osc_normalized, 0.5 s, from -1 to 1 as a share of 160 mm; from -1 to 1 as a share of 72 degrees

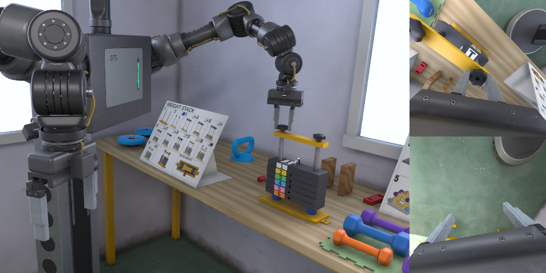R 353 -550 1014, 0 0 -100, 0 100 0, 110. L 595 234 1035, 0 0 -100, -100 6 0, 35. Base. Camera 755 -1021 1308, -32 91 -25, 94 34 3

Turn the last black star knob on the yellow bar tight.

[0.000, 0.000, 0.000, 0.000, 0.000, 0.000, -1.00, 0.000, 0.000, -0.002, 0.004, 0.002, -0.642, 0.50, 0.000, 0.000, 0.000]
